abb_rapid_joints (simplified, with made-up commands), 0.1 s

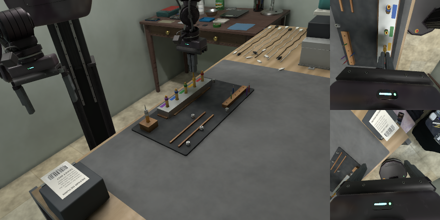R joints 10 -4 -24 113 2 -113 32, 460 -53 220, 16 7 -99, -16 -98 -10, 110. L joints 29 103 -69 121 -50 -9 -132, 257 439 115, 0 0 -100, -86 -51 0, 2. Torso joints 836. Base. Camera 1133 91 539, -82 20 -54, 31 94 -13
T_ROB_R: MoveAbsJ [10.2,-3.6,-24.1,112.6,2.2,-113.4,32.2], v10, fine, tool0;
T_ROB_R: g_MoveTo 110.0;
T_ROB_L: MoveAbsJ [29.3,102.9,-69.3,121.1,-50.2,-9.0,-131.9], v10, fine, tool0;
T_ROB_L: g_MoveTo 2.3;
Set_torso [836.1];
Set_base [0.0,0.0,0.0];

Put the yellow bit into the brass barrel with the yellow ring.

T_ROB_L: MoveAbsJ [28.9,102.1,-69.5,120.5,-49.7,-9.5,-132.1], v40, fine, tool0;
T_ROB_L: g_MoveTo 0.3;
Set_base [0.1,-0.1,0.0];
